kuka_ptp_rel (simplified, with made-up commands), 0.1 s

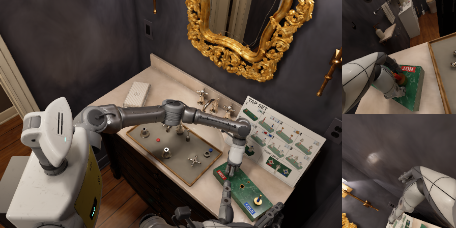R joints 60 33 -2 139 36 -101 122, 583 -145 688, 50 85 -13, 86 -51 -3, 104, tips 9 -10 133, 25 112 135, 7 113 135, -11 113 131. L joints 54 41 -45 55 101 -85 -91, 687 303 71, 0 0 -100, 25 97 0, 42, tips 14 -21 134, 26 -80 135, 7 -80 135, -11 -43 71. Torso joints 920. Base. Camera 402 -435 1288, -1 67 -74, 100 0 -1

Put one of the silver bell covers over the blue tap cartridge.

L: PTP_REL {A1 1.90, A2 -1.36, A3 -0.06, A4 -3.39, A5 -0.41, A6 -1.11, A7 -1.46}
L: GRIP(47.7)
L: SET_thumb({thumb_x -0.3, thumb_y 3.1, thumb_z 0.0})
L: SET_index({index_x 0.0, index_y -3.1, index_z 0.0})
L: SET_middle({middle_x 0.0, middle_y -3.0, middle_z 0.0})
